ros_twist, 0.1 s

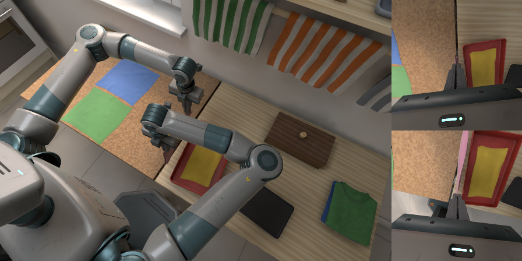R 405 0 949, 1 1 -100, 24 -97 0, 2. L 597 50 949, 0 1 -100, 24 -97 -1, 2. Base. Camera 235 -297 1779, 33 28 -90, 63 -78 -1

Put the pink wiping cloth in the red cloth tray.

right_twist: {linear: {x: 0.004, y: -0.131, z: -0.003}, angular: {x: 0.00, y: 0.00, z: 0.00}}
right_gripper: {position: 0.002}
left_twist: {linear: {x: -0.010, y: -0.128, z: -0.011}, angular: {x: -0.05, y: 0.04, z: 0.03}}
left_gripper: {position: 0.000}
cmd_vel: {linear: {x: 0.000, y: 0.000}, angular: {z: 0.00}}
